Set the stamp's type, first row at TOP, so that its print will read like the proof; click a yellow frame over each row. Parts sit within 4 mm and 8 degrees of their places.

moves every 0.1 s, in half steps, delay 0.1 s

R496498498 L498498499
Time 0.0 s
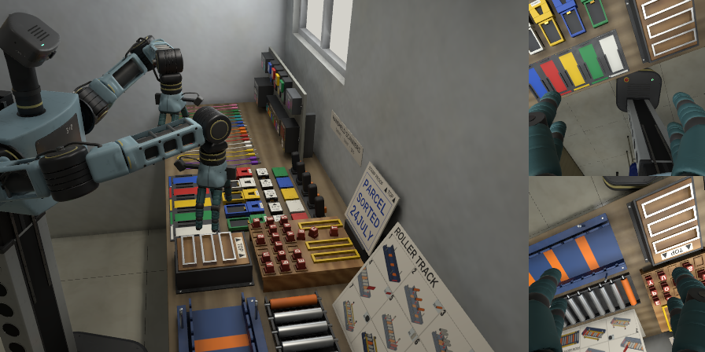C529 R476661494500600500518500598112t519434631i519566631m481566631r481434631e409617457 L439652581500600500482500402112t519566631i519434631m481434631r481566631e408611650

R496496498 L498496499
R496486498e503488504 L496486498e501486498
R498472499e503474504 L496472498e501472498
R498456499e503458504 L496456498e503456499
R496442500e503446504 L496440498e503444499
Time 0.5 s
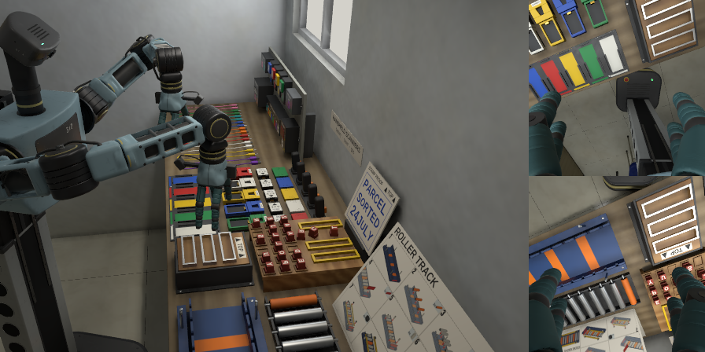C529 R476660494500600500518500598112t519434631i519566631m481566631r481434631e409616457 L439651581500600500482500402112t519566631i519434631m481434631r481566631e408610649

R496428500e502438505 L496428498e502436496
R496428498e502436505 L498428499e502436496
R496432498e502438505 L498432499e502438496
R496438498e503442504 L498438499e501440498
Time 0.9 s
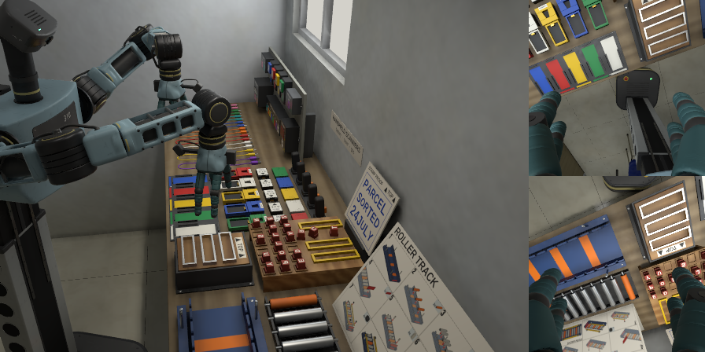C529 R476650494500600500518500598112t519434631i519566631m481566631r481434631e409607458 L439641581500600500482500402112t519566631i519434631m481434631r481566631e408601649

R498440499e503442504 L498438499e501440498
R498438499e503442504 L496438498e501440498
R498442499e501442503 L496442500e503442499
R496440498e501442503 L496440500e503440499
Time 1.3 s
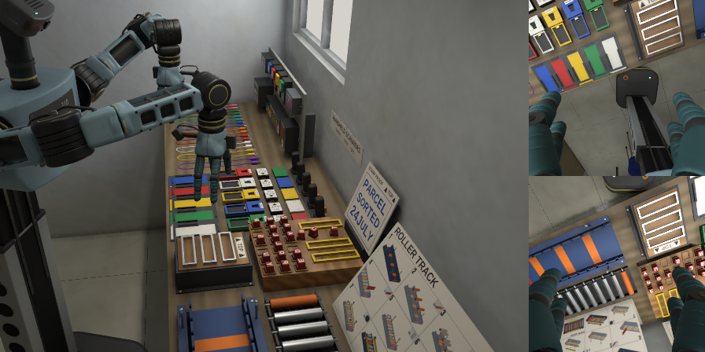C529 R476641494500600500518500598112t519434631i519566631m481566631r481434631e409598458 L439631581500600500482500402112t519566631i519434631m481434631r481566631e408592649

R496442498e502442501 L496442500e503440499
R496438498e501440503 L496438498e501438498
R496440498e501442503 L496440498e501440498
R496440498e501444503 L498440499e502442496
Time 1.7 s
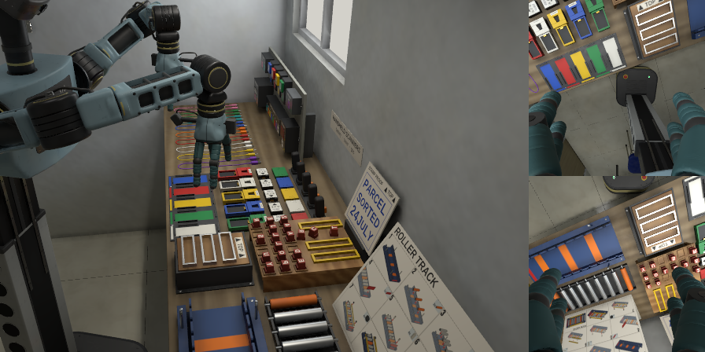C529 R476632494500600500518500598112t519434631i519566631m481566631r481434631e409589458 L439623581500600500482500402112t519566631i519434631m481434631r481566631e408583649

R496444500e503446504 L498444499e503444499
R496450500e502448501 L498450499e503444499
R496462500e503456499 L496462498e503452499
hold
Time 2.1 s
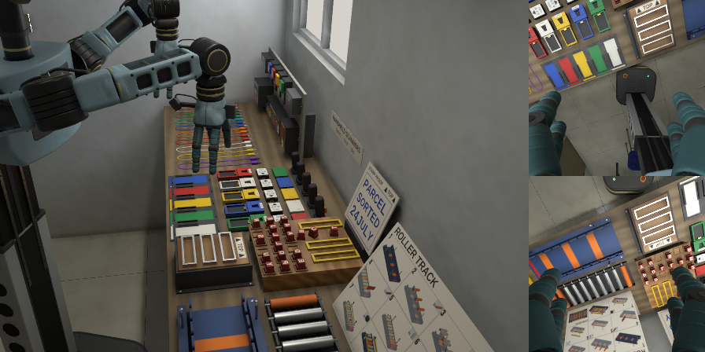C529 R476623494500600500518500598112t519434631i519566631m481566631r481434631e409580458 L439614581500600500482500402112t519566631i519434631m481434631r481566631e408574649

hold
hold
L498496499
hold
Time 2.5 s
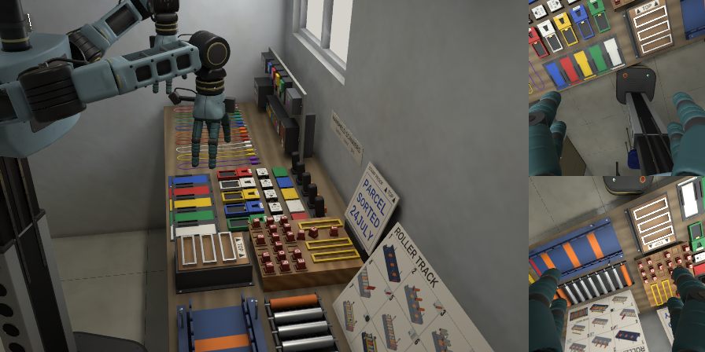C529 R476621494500600500518500598112t519434631i519566631m481566631r481434631e409576457 L439611581500600500482500402112t519566631i519434631m481434631r481566631e408570650

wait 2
R496498498 B500499502
B501498508
B502496516
B504494525
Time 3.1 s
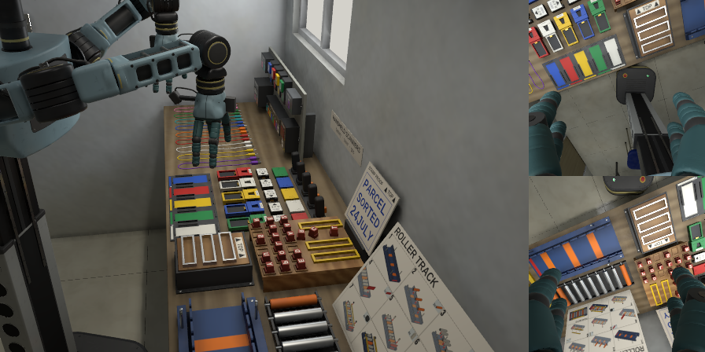C529 R476620495500600500517500598112t519434631i519566631m481566631r481434631e410576457 L439611581500600500483500402112t519566631i519434631m481434631r481566631e407570650

B505491533
B506489540
B507487547
B508486555
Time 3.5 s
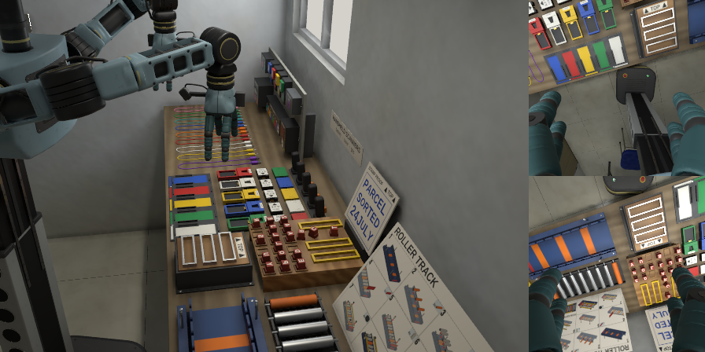C529 R482621503500600500509500600112t519434631i519566631m481566631r481434631e419576460 L437611586500600500491500400112t519566631i519434631m481434631r481566631e399570651

B509484562
B510483567
B512481572
B512480577
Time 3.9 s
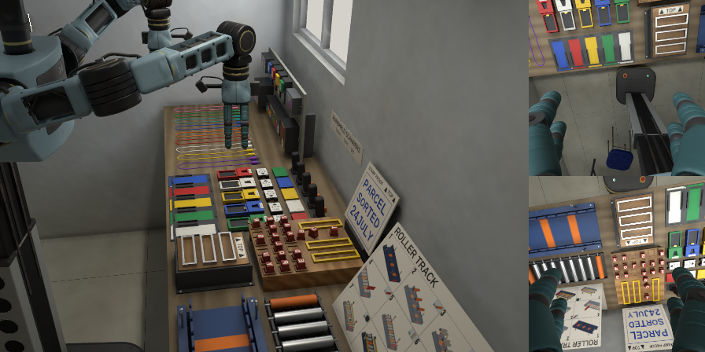C529 R489620520500600500492500600112t519434631i519566631m481566631r481434631e434576467 L431611594500600500508500400112t519566631i519434631m481434631r481566631e383570653

B513479581
B513479584
B514478586
B514478588
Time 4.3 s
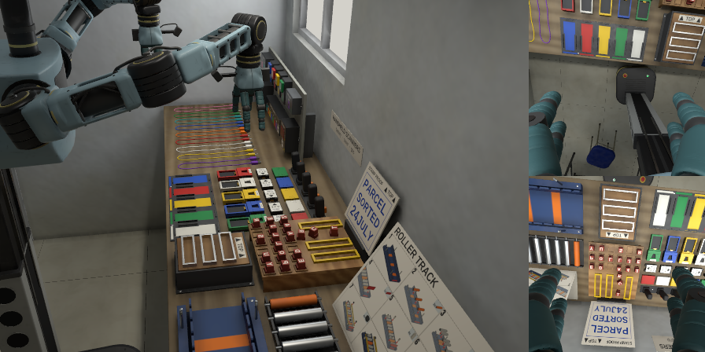C529 R495621545500600500469500595112t519434631i519566631m481566631r481434631e453576481 L421611604500600500531500405112t519566631i519434631m481434631r481566631e361570650

B514477588
B514477588
B514477587
B514478586
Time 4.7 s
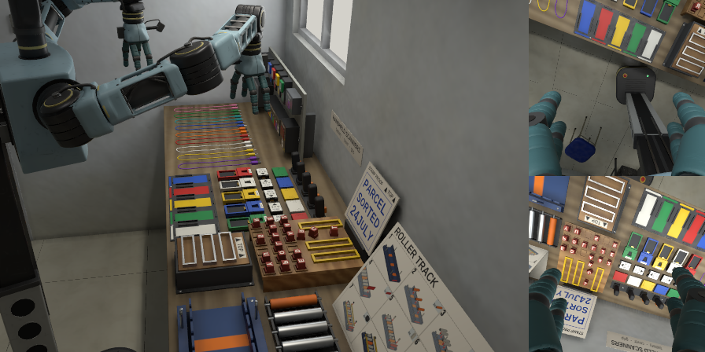C529 R494621573500600500447500585112t519434631i519566631m481566631r481434631e470576501 L408611612500600500553500415112t519566631i519434631m481434631r481566631e339570641

B513479583
B512480580
B512481576
B511482571
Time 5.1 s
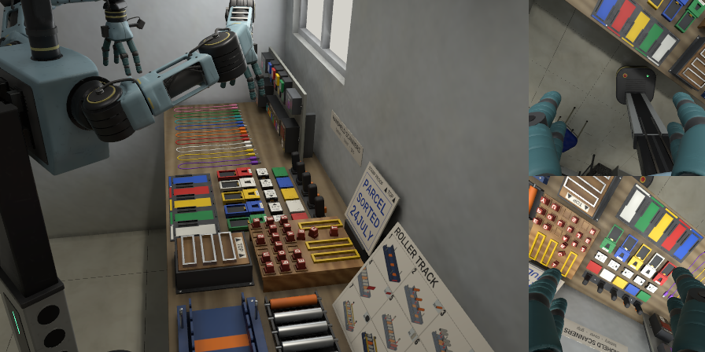C529 R487621598500600500428500570112t519434631i519566631m481566631r481434631e481576523 L395611616500600500572500431112t519566631i519434631m481434631r481566631e320570628

B510483566
B509484560
B508486553
B507488546
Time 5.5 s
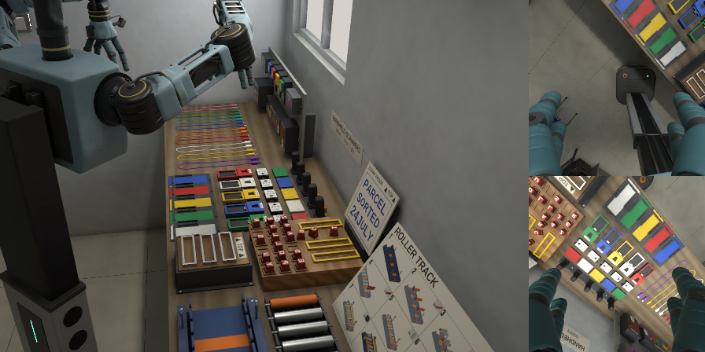C529 R477621618500600500416500554112t519434631i519566631m481566631r481434631e486576542 L383611617500600500584500446112t519566631i519434631m481434631r481566631e307570615

B506490539
B504492531
B503494522
B502496514
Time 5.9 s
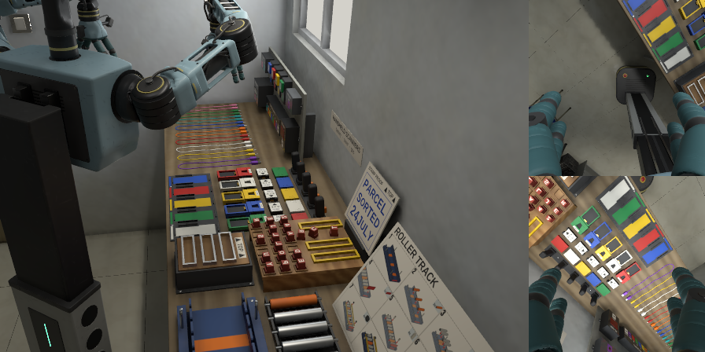C529 R470621628500600500410500544112t519434631i519566631m481566631r481434631e487576554 L376611616500600500590500456112t519566631i519434631m481434631r481566631e301570605

R500498496
hold
hold
hold
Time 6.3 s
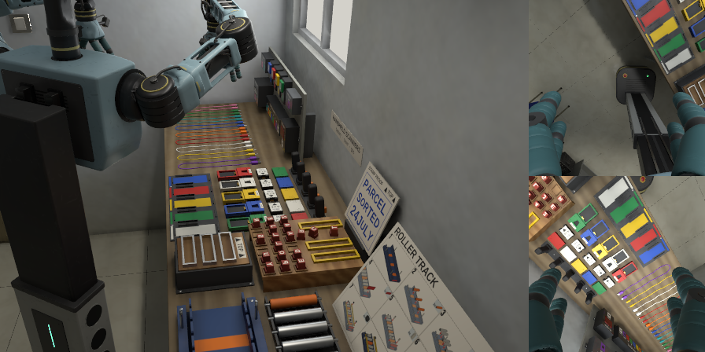C529 R468620630500600500409500542112t519434631i519566631m481566631r481434631e487576556 L375611616500600500591500458112t519566631i519434631m481434631r481566631e300570603

hold
R501508494499498502500
R502526486495496502500
R506558474489490504500e518540500
R507592457484486506500e532564493
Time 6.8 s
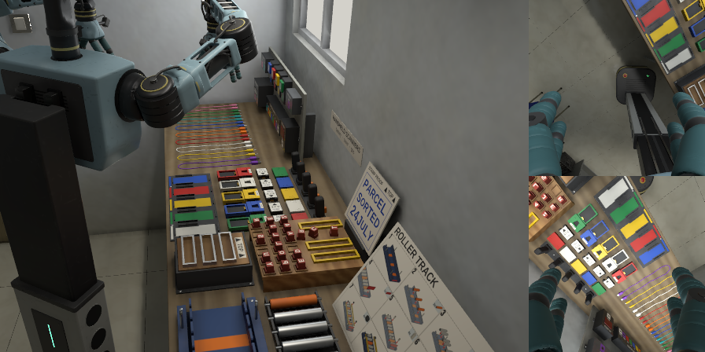C529 R468622630500600499409500541112t519434631i519566631m481566631r481434631e487577556 L374611616500600500591500458112t519566631i519434631m481434631r481566631e300570603

R510626438480480510500e545594489
R511652418476476513500e552612474
R512670397472472516500e557632461 Le502498501
R513680373472468516500e556648440
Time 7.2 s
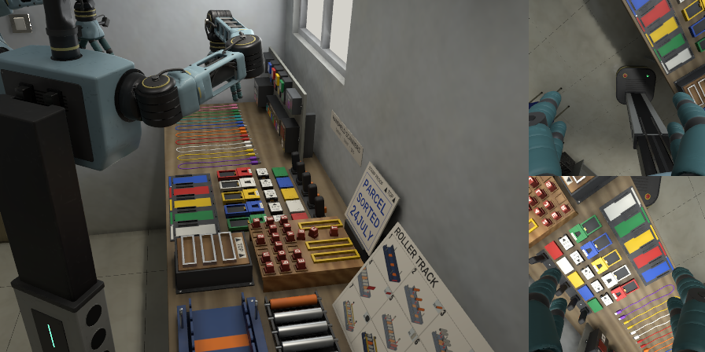C529 R469638622496599490406500533112t519434631i519566631m481566631r481434631e493588554 L374611616500600500591500458112t519566631i519434631m481434631r481566631e300570603

R512682350472468516500e553654419
R513676331475468515500e547650398
R515664316477470511500e539638379
R517644308479470507500e530620364
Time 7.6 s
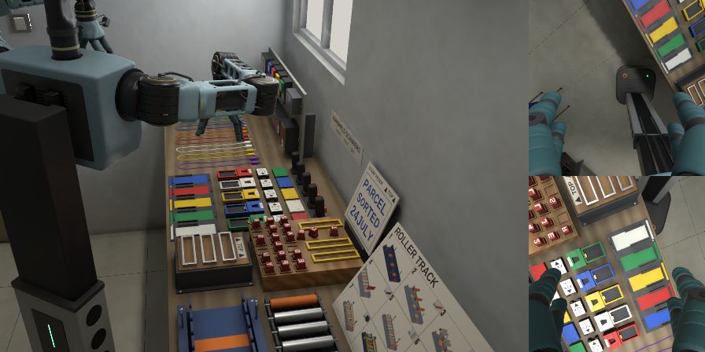C529 R471666602491596475402496517112t519434631i519566631m481566631r481434631e502611544 L375611616500600500591500458112t519566631i519434631m481434631r481566631e300570603

R518622302481472502500e520598357
R519598305483472498500e513576353
R519576314485474495500e508552359
R520554330486476493500e505530371
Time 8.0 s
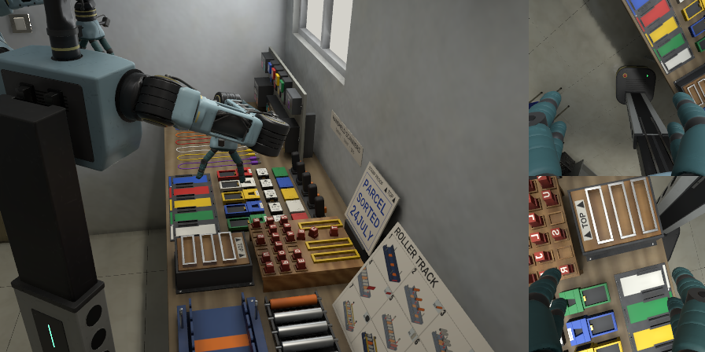C529 R474686573493593464400494503112t519434631i519566631m481566631r481434631e506627522 L375611616500600500591500458112t519566631i519434631m481434631r481566631e300570603

R518534349486476491500e500514389
R515520372486478491500e500502409
R513510400488482492500e498498430
R508504428492488494500e499494451
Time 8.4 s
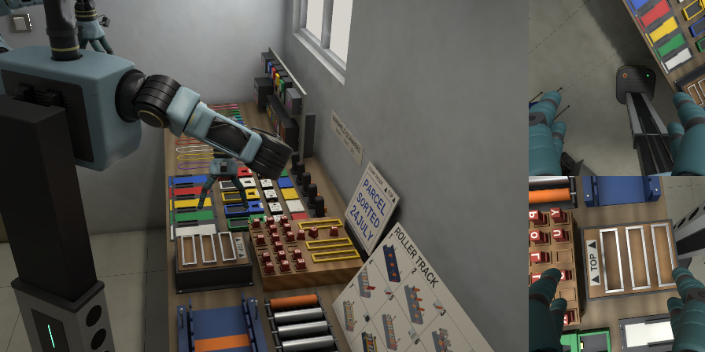C529 R477693548502591458401498490112t519434631i519566631m481566631r481434631e507631503 L375611616500600500591500458112t519566631i519434631m481434631r481566631e300570603

R506500456495492496500
hold
hold
hold
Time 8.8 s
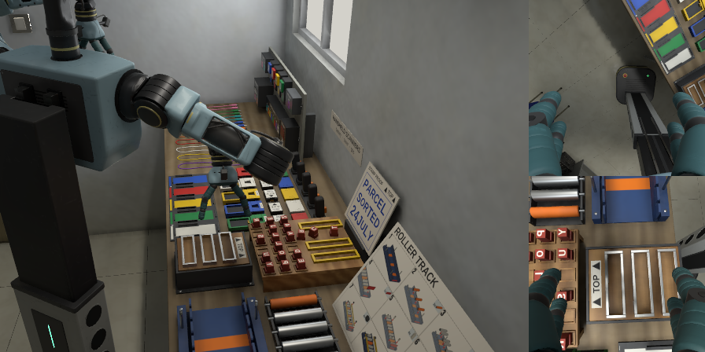C529 R478694539507589456401500484112t519434631i519566631m481566631r481434631e507630497 L375611616500600500591500458112t519566631i519434631m481434631r481566631e300570603

hold
hold
hold
R497500496
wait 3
R511504487t500504500i500496500m500496500r500504500
R525512476t500512500i500488500m500488500r500512500
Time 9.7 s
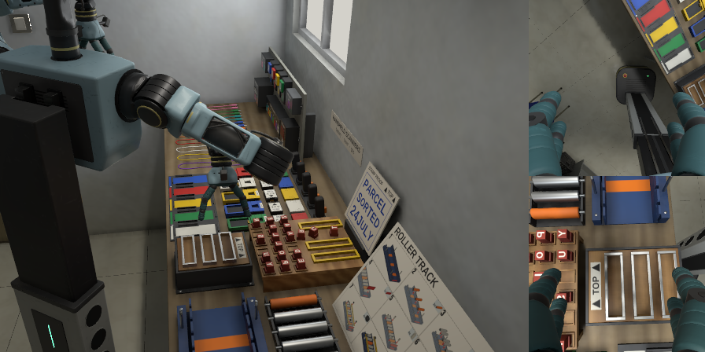C529 R478694539507589455401500484112t519434631i519566631m481566631r481434631e507630496 L375611616500600500591500458112t519566631i519434631m481434631r481566631e300570603

R552524456
R573536440500498500500t500511500i500489500m500489500r500511500
R591544426t500511500i500490500m500490500r500510500
R599548419500496500500t500511500i500489500m500489500r500511500
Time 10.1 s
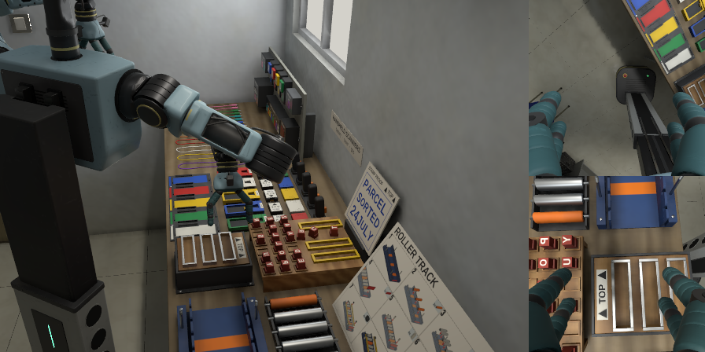C529 R484697534507589455401500484092t519446631i519554631m481554631r481446632e509625492 L375611616500600500591500458112t519566631i519434631m481434631r481566631e300570603

R603550416t500511500i500489500m500489500r500511500
R599548419501496498500t500511500i500490500m500490500r500510500
R591542426t500511500i500489500m500489500r500511500
R577536437t500511500i500489500m500489500r500511500
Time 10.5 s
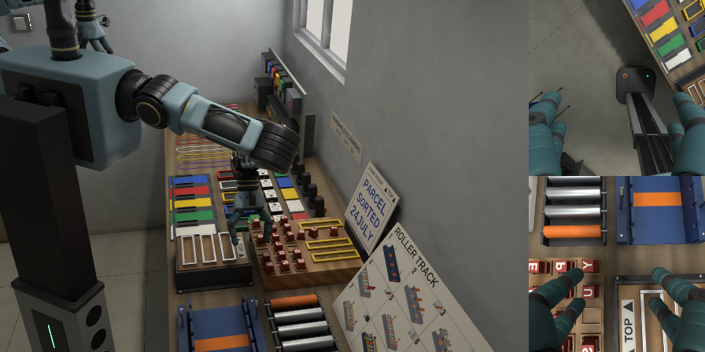C529 R499705522507589455402499483067t519459631i519543632m481543632r481457632e510615484 L375611616500600500591500458112t519566631i519434631m481434631r481566631e300570603

R559526451t500512500i500489500m500489500r500511500
R542518465500498500500t500511499i500488499m500488499r500512499
R525510476t500506499i500489499m500489499r500511499
Rt500504500i500494500m500494500r500506500
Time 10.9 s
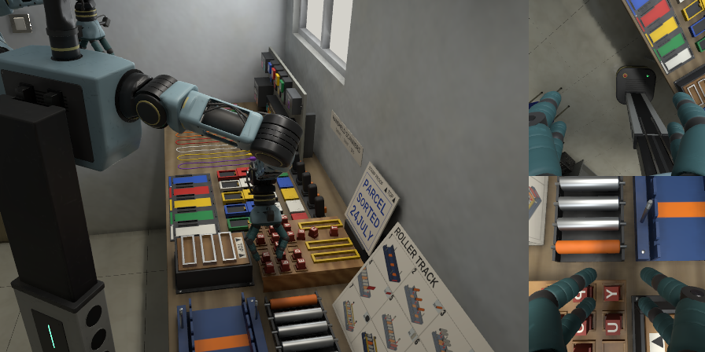C529 R510710514508589455402500482041t519473631i519531632m481531632r481469632e511609482 L375611616500600500591500458112t519566631i519434631m481434631r481566631e300570603

Rt500501500i500499500m500499500r500501500
Rt500507499i500491498m500491498r500509498
Rt500501500i500499500m500499500r500501500
Rt500499500i500499500m500499500r500501500
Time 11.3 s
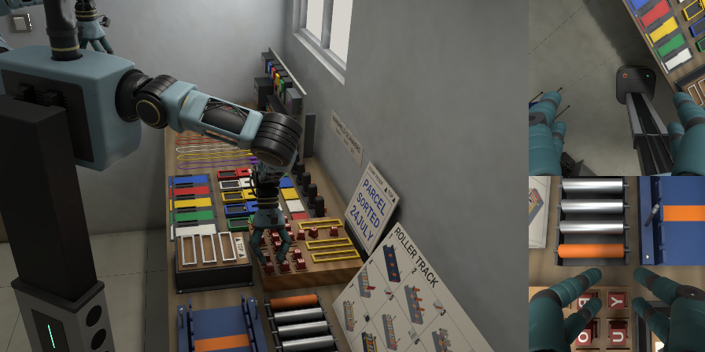C529 R511710512508589455402499481030t519478631i519524631m481524631r481476631e511609482 L375611616500600500591500458112t519566631i519434631m481434631r481566631e300570603

R498502499
R499514502
R498528504
R496540503500502500500
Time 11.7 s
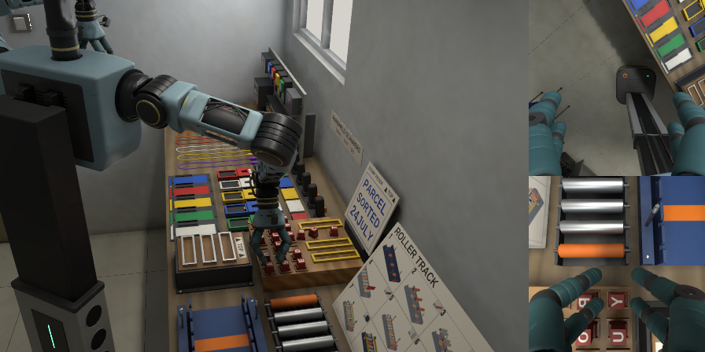C529 R511711512508589455402500481029t519477631i519523631m481523631r481477631e511609482 L375611616500600500591500458112t519566631i519434631m481434631r481566631e300570603

R497544501
R497534501
R498520499501500498500
hold
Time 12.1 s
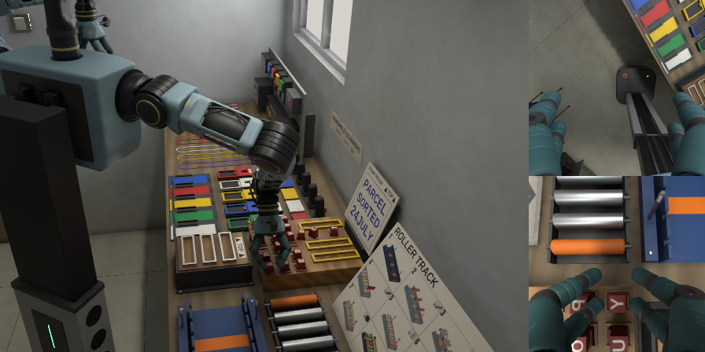C529 R511717513508589455402499482030t519477631i519523631m481523631r481477631e510615483 L375611616500600500591500458112t519566631i519434631m481434631r481566631e300570603

hold
hold
hold
R498498499t500504500i500495500m500495500r500505500
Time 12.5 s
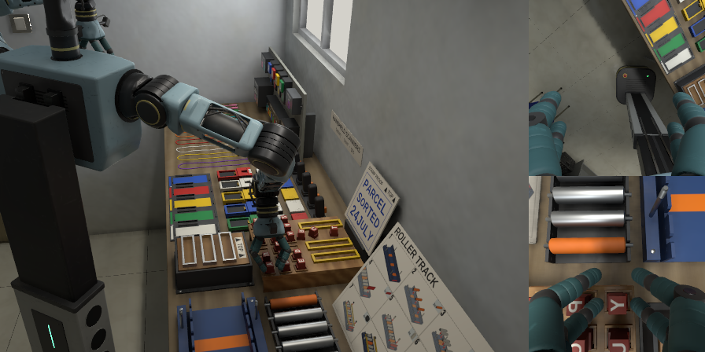C529 R511718513508589455402500482030t519477631i519523631m481523631r481477631e510616483 L375611616500600500591500458112t519566631i519434631m481434631r481566631e300570603

hold
Rt500504500
Rt500504500i500495500m500495500r500505500
Rt500504500
Rt500508497i500487495m500487495r500513495
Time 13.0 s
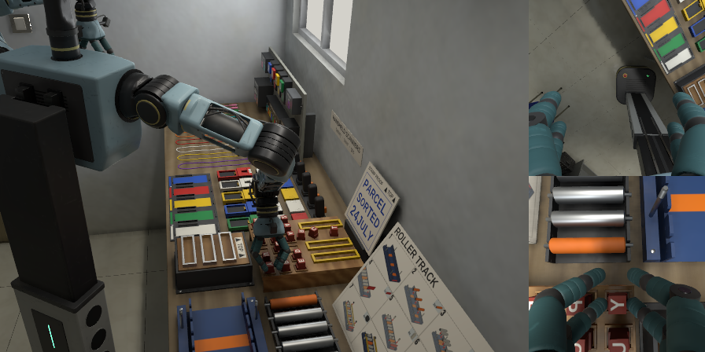C529 R511718513508589455402500482020t519481631i519518631m481518631r481482631e510616483 L375611616500600500591500458112t519566631i519434631m481434631r481566631e300570603

Rt500518492i500473486m500472486r500528486
Rt500522488i500466478m500464477r500536477
R498490499t500514493i500478487m500468482r500532482
R498472499t500505498i500491495m500476488r500524488
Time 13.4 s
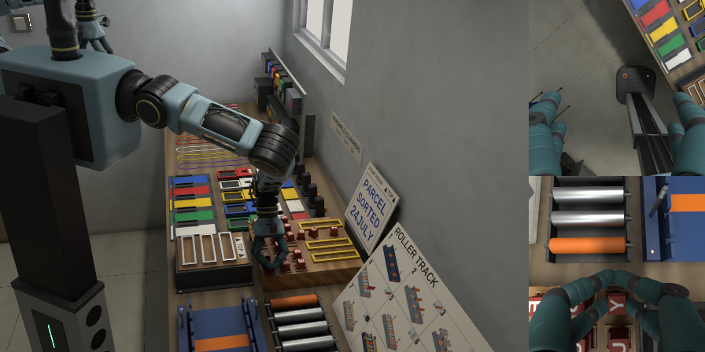C529 R511718513508589455402500482000t519492627i519503625m481515630r481485630e510616483 L375611616500600500591500458112t519566631i519434631m481434631r481566631e300570603

R493454501t500499501i500501500m500485494r500515494
R487442505t500492502i500509503m500495498r500505498
R464446516t500491503i500512504m500498499r500502499
R432460530t500493503i500512505m500499501r500501501
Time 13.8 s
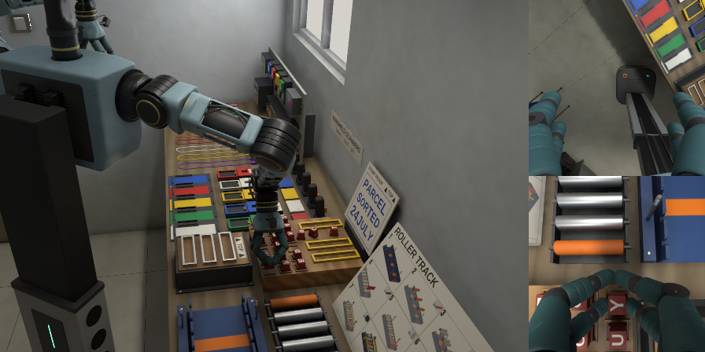C529 R511713513508589455402500482000t519490628i519505626m481516630r481484630e510612482 L375611616500600500591500458112t519566631i519434631m481434631r481566631e300570603

R401476543i500508504
R378490554t500500501i500504502
R366496562i500501501
R360498564t500501500m500497499r500503499
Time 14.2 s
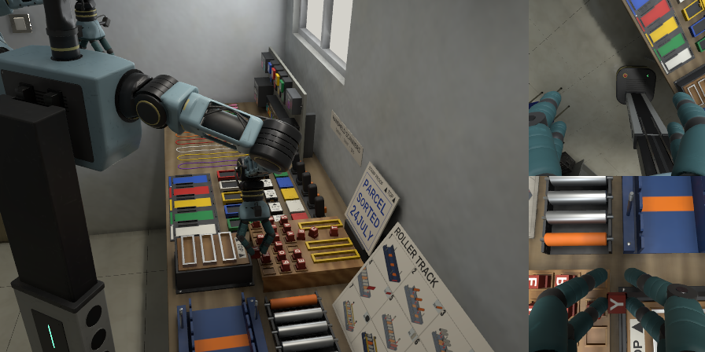C529 R499708519509589455402500482016t519483631i519516631m481517632r481483632e510615483 L375611616500600500591500458112t519566631i519434631m481434631r481566631e300570603

R360498565t500501500
R360498565t500501500i500499500m500496499r500504499
R360498565
R362498564m500496499r500504499e446598580
